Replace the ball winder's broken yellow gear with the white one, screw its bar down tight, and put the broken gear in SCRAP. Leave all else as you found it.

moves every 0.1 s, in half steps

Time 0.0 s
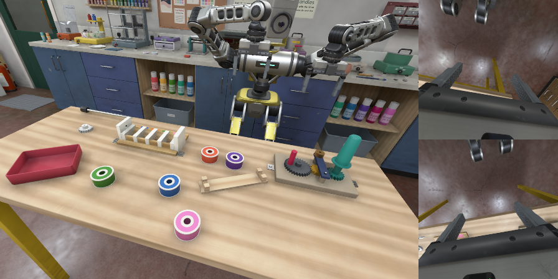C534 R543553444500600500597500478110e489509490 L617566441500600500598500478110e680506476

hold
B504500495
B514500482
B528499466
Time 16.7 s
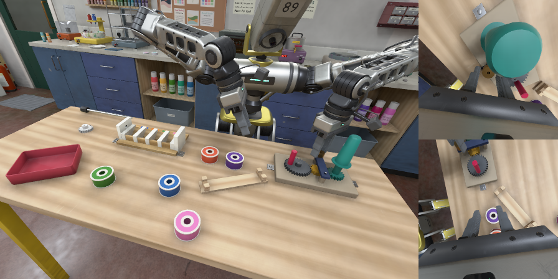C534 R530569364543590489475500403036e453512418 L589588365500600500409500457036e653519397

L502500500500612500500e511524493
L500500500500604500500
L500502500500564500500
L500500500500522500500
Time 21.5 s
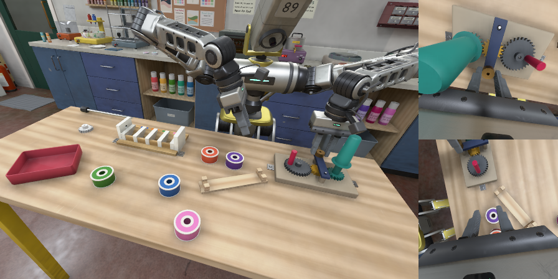C534 R530569364543590489475500403036e453512418 L590588365500600500402500521026e654523395

L498500500500410502500
L496500501500392502500e495484505
L496500499500388500500
L496500499500388500500
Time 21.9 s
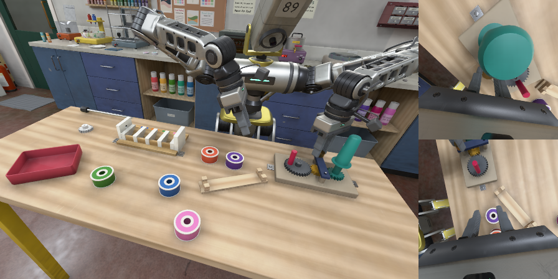C534 R530569364543590489475500403036e453512418 L590588365500600500417500444026e653519396

L498500500500390502500
L498500500500390502500e493482507
L498500500500396500500
L498500500500434500500
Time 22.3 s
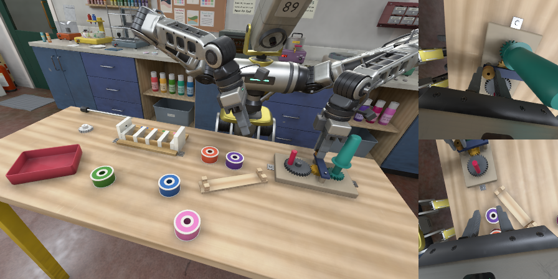C534 R530569364543590489475500403036e453512418 L589588364500600500479500402026e650514398

L498500502500484500510
L498500502500542500500
L500500502500590500500
L502500502500610500500
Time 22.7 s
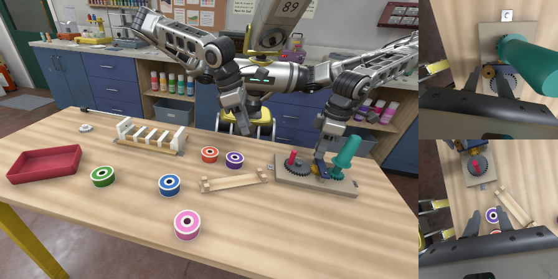C534 R530569364543590489475500403036e453512418 L589588365500600500443500418036e651515397

L502500502500612500500
L502500500500610500500e513526494
L502500500500610500500
L502500500500610500500
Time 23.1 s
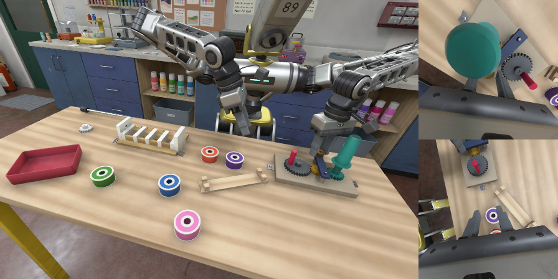C534 R530569364543590489475500403036e453512418 L590588365500600500401500487036e653520396

L500500500500604500500
L500500500500566500500
L500500500500516500464
L500500500500456500500e500500500
